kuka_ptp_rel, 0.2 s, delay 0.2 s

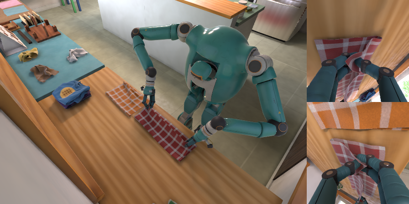R joints 58 71 -81 125 -143 43 87, 418 -175 826, 46 34 -82, -89 8 -46, 0, tips 0 -2 142, 12 6 145, -12 6 145. L joints 26 52 -32 117 -134 65 50, 451 185 827, 46 -34 -82, 88 8 46, 0, tips 0 2 141, 12 -5 144, -12 -6 145. Torso joints 488. Base. Camera 935 425 1761, -46 -49 -74, -72 69 0

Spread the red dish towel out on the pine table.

R: PTP_REL {A1 0.10, A2 0.12, A3 0.08, A4 0.23, A5 0.14, A6 0.15, A7 0.01}
L: PTP_REL {A1 -0.08, A2 0.10, A3 0.08, A4 0.35, A5 -0.03, A6 0.16, A7 0.19}
L: GRIP(0.1)
